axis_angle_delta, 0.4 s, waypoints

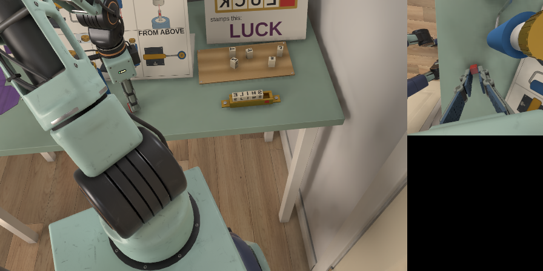R 450 -36 854, -1 0 -100, 100 5 -1, 17. Base. Camera -209 -38 1560, 55 -15 -82, -37 -92 -8

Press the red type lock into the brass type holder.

position: -0.1 -0.3 3.0; rotation: 0.01 -0.72 -0.69 0.2; gripper: 0.8
base: 0.0 0.0 0.0
